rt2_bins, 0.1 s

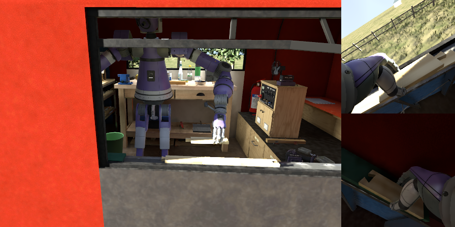R 441 -478 749, -2 10 -99, 100 0 -2, 54, tips 15 12 124, 21 80 125, 4 80 126, -12 80 121. L 409 397 835, 0 -12 -99, -100 1 0, 50, tips 16 -13 124, 21 -78 125, 5 -78 125, -13 -78 122. Base. Camera 1521 228 1293, -96 -6 -28, -7 100 1

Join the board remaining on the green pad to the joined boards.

0 128 128 128 128 128 128 153 129 138 127 128 123 127 128 128 128 128 130 128 128 128 128 128 128 128 162 128 128 128 128 128 128 128 128 128 128 128 128 128 128 128
